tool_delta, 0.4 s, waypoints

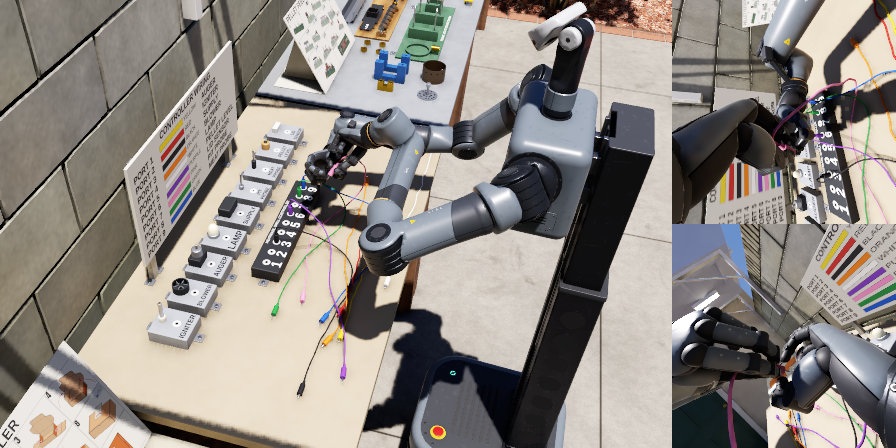R 16 1142 1461, 32 -4 -95, -93 -23 -30, 12, tips 17 26 107, 26 65 109, 6 44 74, -13 40 66. L 33 1117 1475, -55 80 -22, 33 -3 -94, 4, tips 17 -36 123, 24 -57 124, 6 -55 124, -14 -43 56. Base. Camera 1361, 2 66 75, 100 -3 0

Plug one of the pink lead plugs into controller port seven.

R492504457500500500498t500502500i501500500m500500500r500500500 L500500494500500500496t501491497i500505498m500506497r500500500
